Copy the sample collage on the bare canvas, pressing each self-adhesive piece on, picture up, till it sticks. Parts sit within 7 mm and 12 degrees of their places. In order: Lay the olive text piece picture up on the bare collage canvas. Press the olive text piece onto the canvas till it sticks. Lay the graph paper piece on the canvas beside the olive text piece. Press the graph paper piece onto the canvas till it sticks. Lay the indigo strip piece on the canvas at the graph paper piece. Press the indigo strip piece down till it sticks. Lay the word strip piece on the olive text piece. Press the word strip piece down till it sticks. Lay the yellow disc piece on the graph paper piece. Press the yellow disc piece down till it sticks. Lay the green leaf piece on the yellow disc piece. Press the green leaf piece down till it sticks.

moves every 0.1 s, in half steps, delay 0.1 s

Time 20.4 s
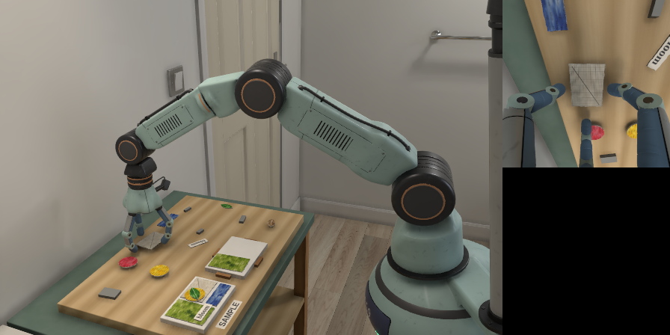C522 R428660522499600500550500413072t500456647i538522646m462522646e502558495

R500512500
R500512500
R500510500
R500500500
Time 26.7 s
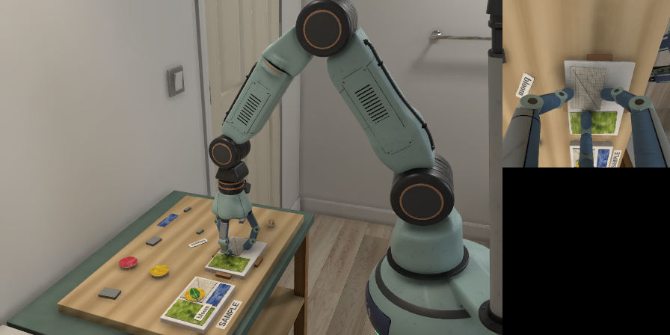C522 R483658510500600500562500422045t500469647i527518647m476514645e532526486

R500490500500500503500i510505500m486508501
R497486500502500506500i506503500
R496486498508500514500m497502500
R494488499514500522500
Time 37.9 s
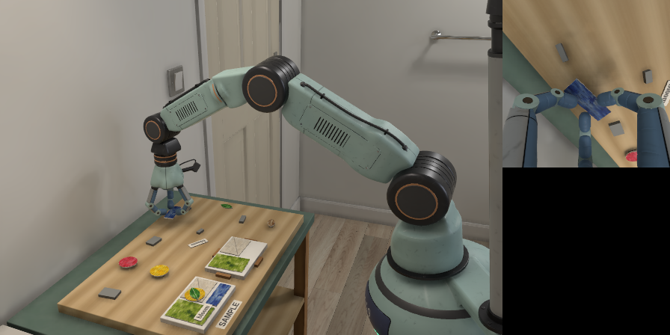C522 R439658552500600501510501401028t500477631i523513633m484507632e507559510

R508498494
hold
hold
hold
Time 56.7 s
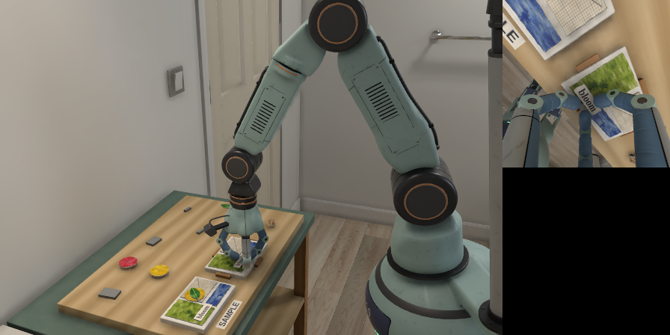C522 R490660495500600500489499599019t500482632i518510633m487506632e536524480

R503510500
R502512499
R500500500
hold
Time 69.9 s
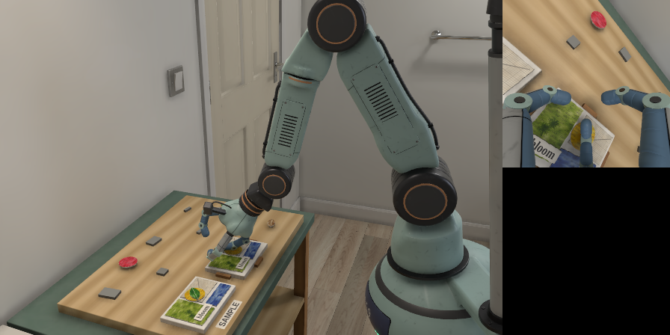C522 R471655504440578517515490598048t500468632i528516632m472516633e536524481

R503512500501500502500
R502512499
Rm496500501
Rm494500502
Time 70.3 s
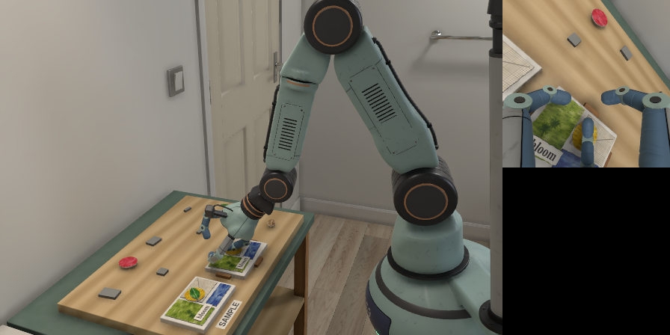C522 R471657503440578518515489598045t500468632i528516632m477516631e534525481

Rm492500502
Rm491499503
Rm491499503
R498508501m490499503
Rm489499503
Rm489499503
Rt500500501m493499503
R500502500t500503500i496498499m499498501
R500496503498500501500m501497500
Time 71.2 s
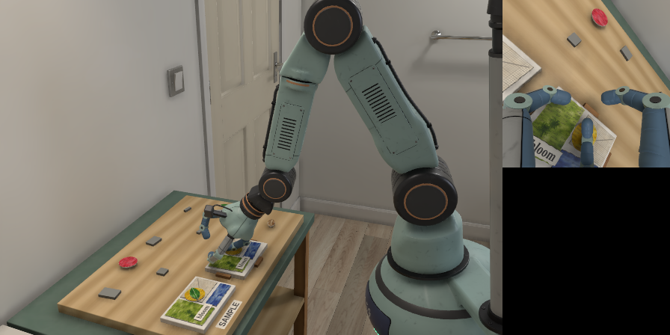C522 R471657504440578519515488598046t500468632i528516632m476516631e534525481

R501488512498502501500t500503499i496498499
R502480526501506502500m502498499
R504480552503512500500t500501500i501501501m499501501
R505484576503516498500
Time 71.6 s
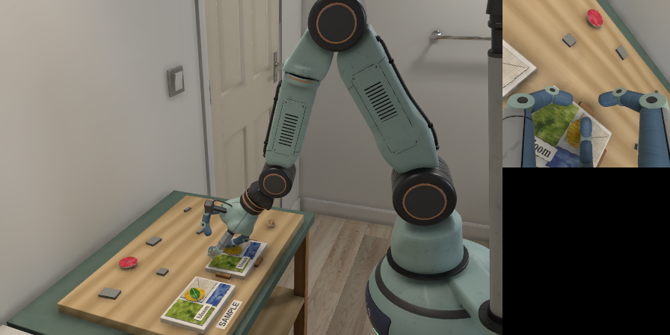C522 R471654506440578520517488598040t500471632i524514631m477513631e536523482

R506494601503520490500
R505504616502524483500
R504508625496526475500t500499500
R506510631491528464500
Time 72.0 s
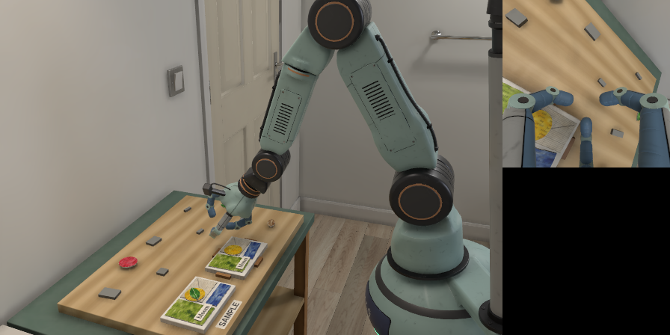C522 R473653524447580528528486595042t500471632i525515632m475514632e537524487

R507510632486528461500m499500500
R507512632480528460500
R508516627474524465500
R505520614468520471500
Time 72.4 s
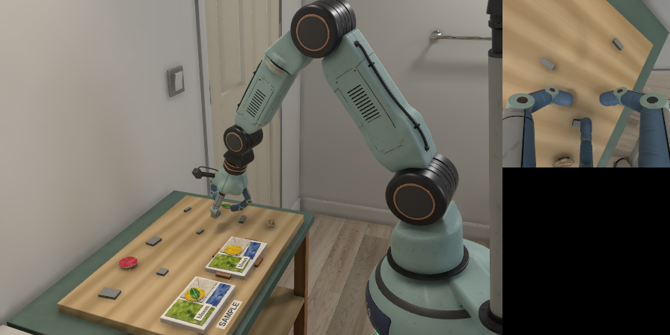C522 R475655551475593528543485589043t500470632i525515632m475514632e530530500

R502522586467516480500
R501522562471510484500
R501518532481506492500
R500512510492502496500
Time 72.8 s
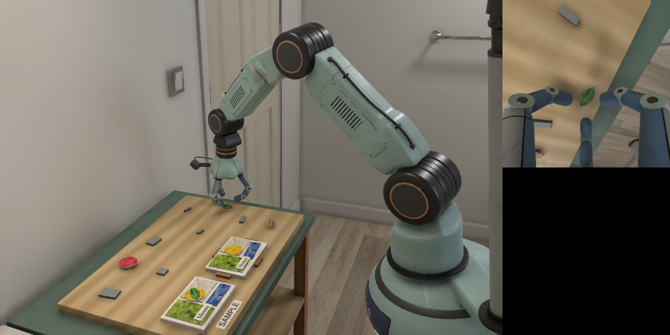C522 R477660574498600504554497584043t500470632i525515632m474514632e523545518

R500506503497500500500
R500502500
hold
hold
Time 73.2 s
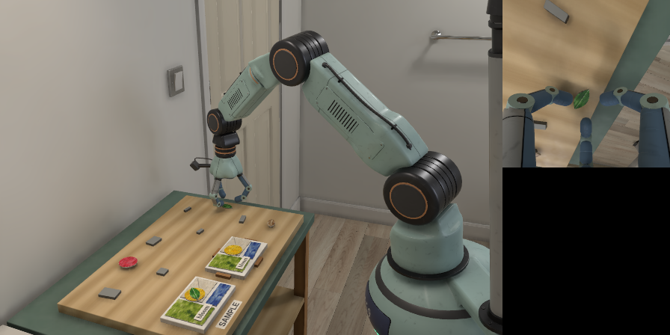C522 R477662576500600500554500584043t500470632i525515632m474514632e522548521

hold
R500504497499504498500
R502506496500506497500
R502510496
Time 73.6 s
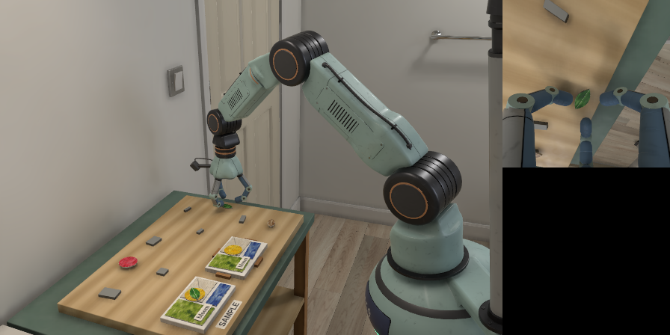C522 R477662576500600500555500583043t500470632i525515632m474514632e522548521

R502510499
R500512500
R500510500
R500510500
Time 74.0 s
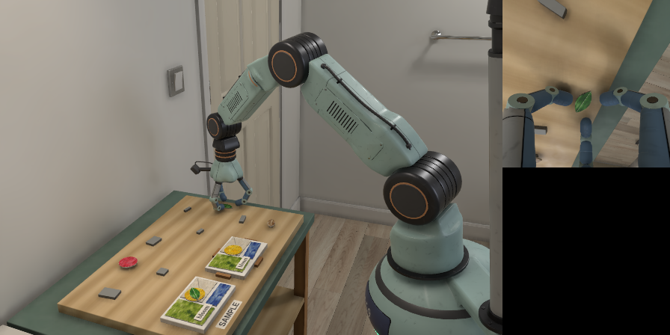C522 R477665575501600500557499582043t500470632i525515632m474514632e522549521

R500510500
R500500500
hold
hold
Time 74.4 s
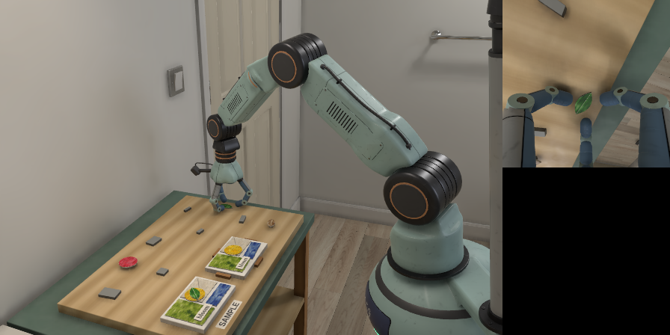C522 R477665575501600500557499582043t500470632i526515632m474514632e521549521

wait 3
R500502500500500503500t500503501i498499501m502500501
Rt500506500i496498500m504498500
hold
Rt500504500i496497500m504498500
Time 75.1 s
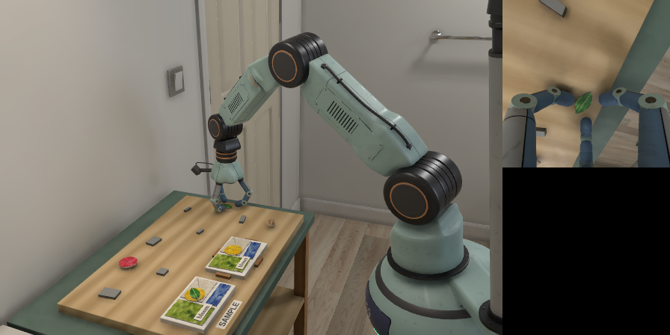C522 R478665575500600500557500582037t500474633i523514633m477513632e522549521

R498502501t500503500i496497500m504498500
Ri496498500
Rt500503500i496498500m504498501
Rt500503500i496498500
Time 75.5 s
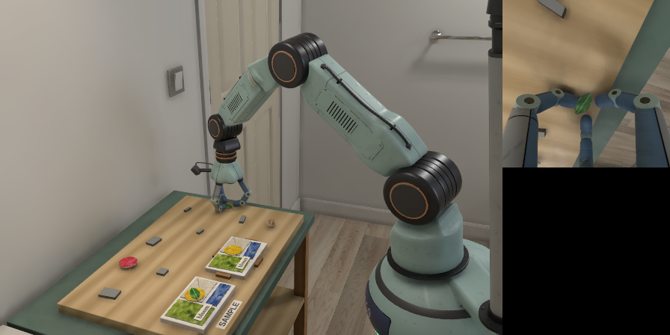C522 R477666575500600500557500582029t500478632i519511632m481511632e522549521

Rt500503500i496498500m504498500
Rt500503500i496498500m504498500
Rt500504500i496498500m504498500
Rt500499500i500499500m500499500
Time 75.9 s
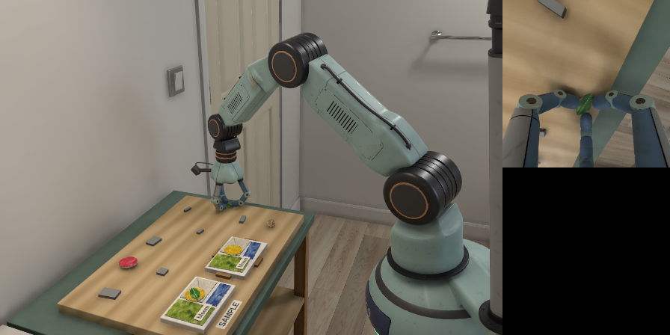C522 R477665575500600500557500582021t500481632i515509633m484510632e522549521

Rt500501499i497498498m503498498
Rt500501498i497497497
Rt500503499i496497498m504498498
R500496500m503497499
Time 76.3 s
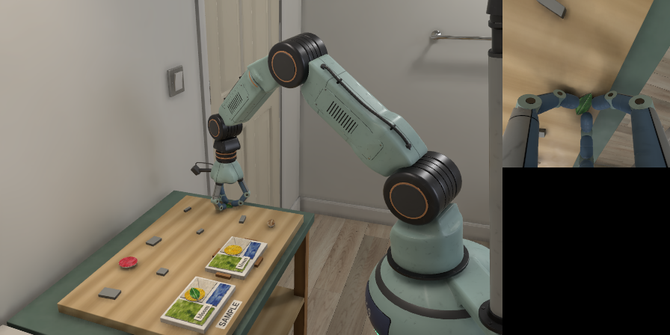C522 R477666575499600500557500582021t500480632i514509632m485510632e522549521

R500488500m502497499
R500478497i498497498
R501470492499502498500
R504466475499506498500
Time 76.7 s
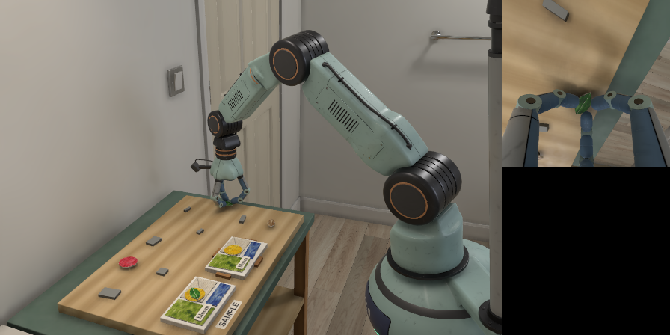C522 R477662575500600500557500582020t500480633i514509632m485509632e522548521

R505468456500512500500
R508474431500518500500
R508482411500524500500
R512492399499526498500
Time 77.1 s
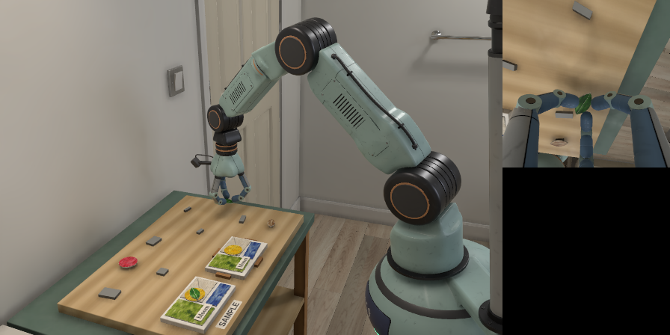C522 R479656563500600500565500576020t500480633i514509632m485509632e525540514

R512498393497528500500
R513500390498530501500
R511500392498530501500
R511502392497528500500t500504497i499497499
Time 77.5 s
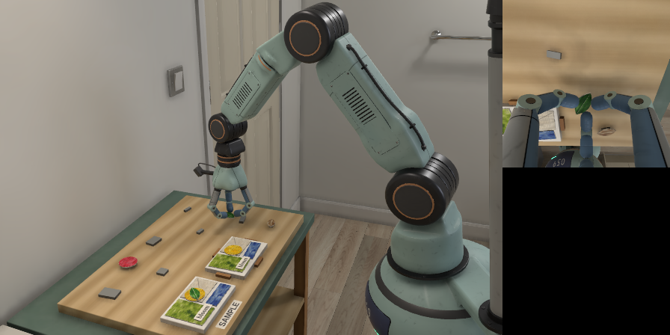C522 R481655543500600500578500562020t500480633i514509632m485509632e529532501

R511504392499528498500
R511506402499526498500
R510510413497524500500
R506514435497518500500m501497498
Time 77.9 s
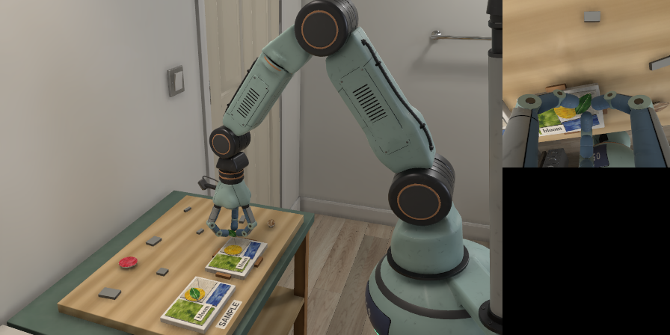C522 R483656517500600501590500543020t500480633i514509632m485509632e532527490

R505516456498512501500
R502512479
R500508493
hold
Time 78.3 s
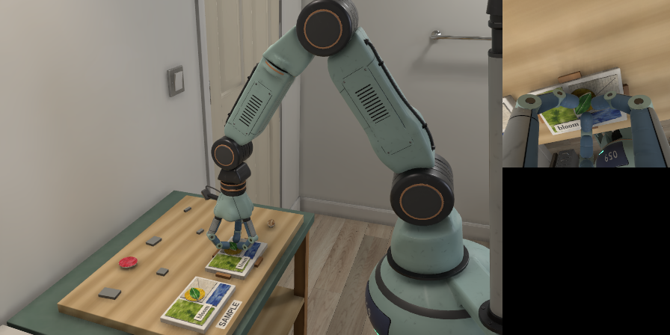C522 R484659509500600500593500536020t500480633i514508632m485509632e532526486

R500502500
hold
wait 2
R502504499500502500500i499497499m500497499
R502506499
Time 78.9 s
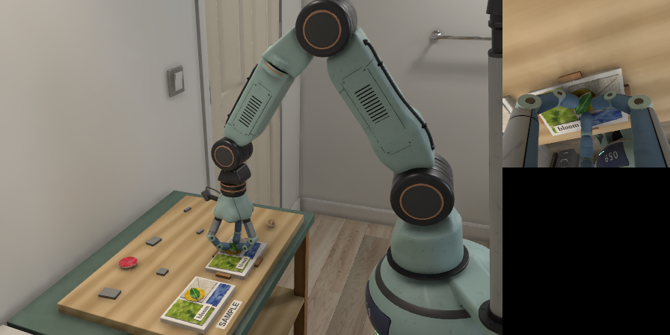C522 R484660509500600500593501536020t500480633i514508632m485509632e532527486

R502508499500502497500
R500510500
R500512500500500500500
R500500500
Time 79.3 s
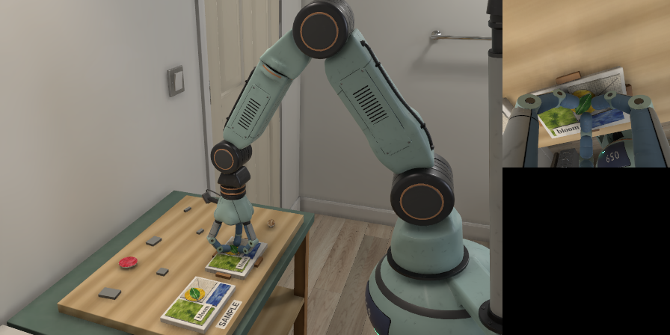C522 R484661509501600500594499534021t500480632i514509632m484509632e530527487

R500498500
hold
hold
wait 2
Rt500503498i499498499m501498499
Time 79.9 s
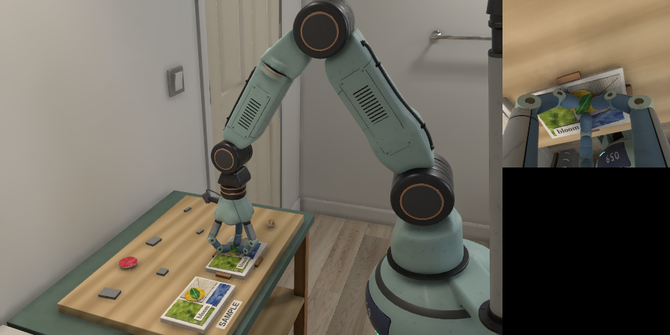C522 R484661509500600500594500535021t500480632i514509633m484509632e530527487

R500498500t500501500i500499500m500499500
R500496500t500499500i501501500m499501500
R500494500501500502500t500496500i503502500m497502500
R498490501502500503500t500494500i506504500m495503500
R497488502503500508500t500489500i512507500m489506500
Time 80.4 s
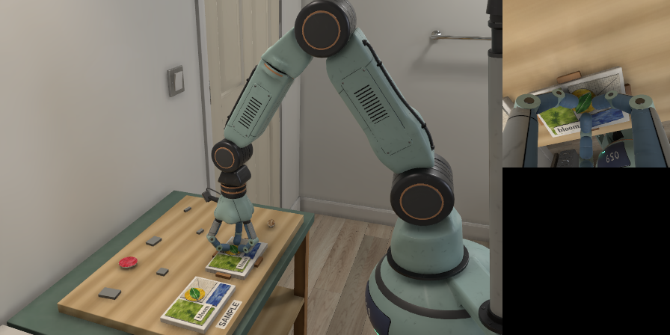C522 R484660509500600500594500535025t500478632i516510633m483510632e531527486

R494486505508500514500i511506500
R489486508514500522500t500494501
R482486513520500533500t500498500m497502501
R479486516522500539500
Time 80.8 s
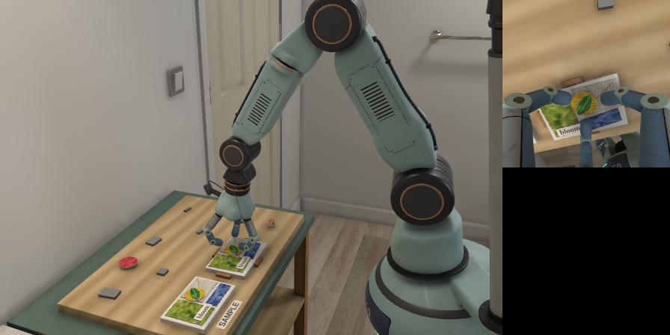C522 R482657511486599508593510535047t500468633i527516633m473515632e535524484

R480486517520500543500
R479486516516498545500
R479486516514498542500
R482488516512500536500
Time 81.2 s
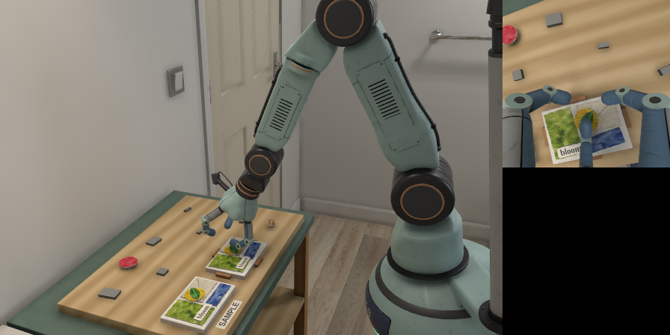C522 R476654515456587521586534539048t500468632i528516633m472516633e540522483

R488496511509500526500
R493504508506500515500
R497512502
R500514500
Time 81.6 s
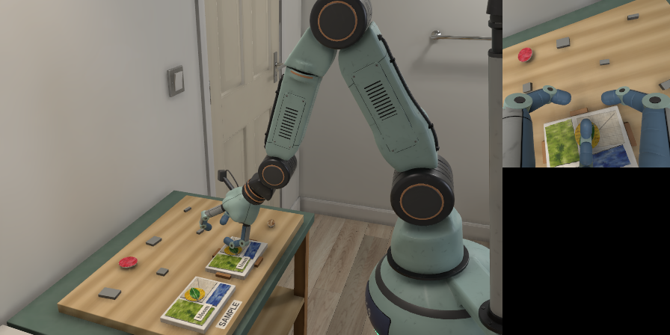C522 R474653517443578526580544541048t500468632i528516633m472516633e538523484

R502512499
R502512499
R500510500m497503501
R498508501501500502500
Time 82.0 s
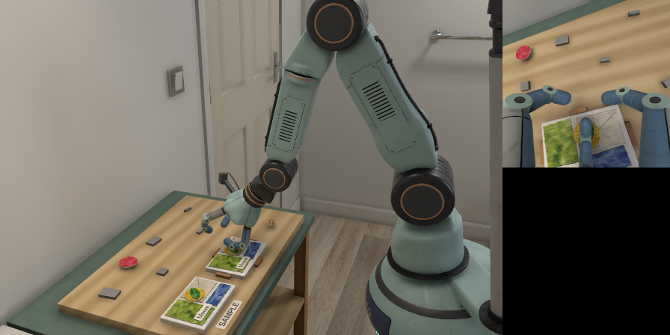C522 R474655516443578526580545541045t500468632i528516633m476513631e536524484

Rm494505502
Rm494506503
Rm493506503
Rm493507504
Rm492507504
Rm491508504
R498506501m491508504
R501494502m491508504
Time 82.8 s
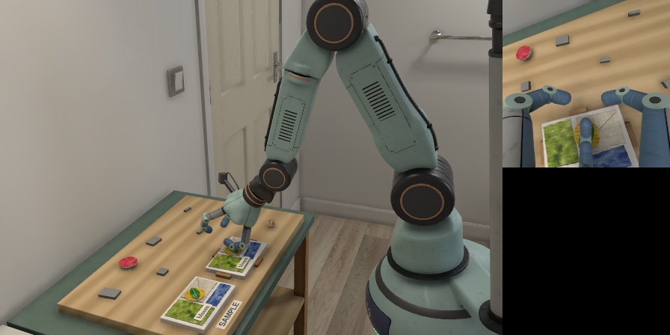C522 R474654517443578526580545541046t500468632i528516633m475514632e536524484

R502478503m491508504
R510456513504502499500
R516442525506502498500m501499499
R521448532508502497500m505496497
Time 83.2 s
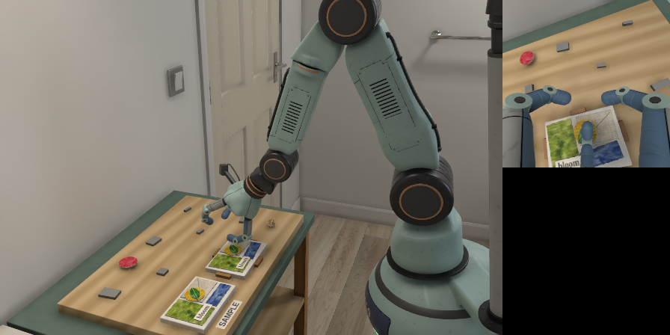C522 R475648519444578527580544541053t500468632i528516633m466521636e542521483

R521460532508502497500m506495497
R512478519
hold
hold
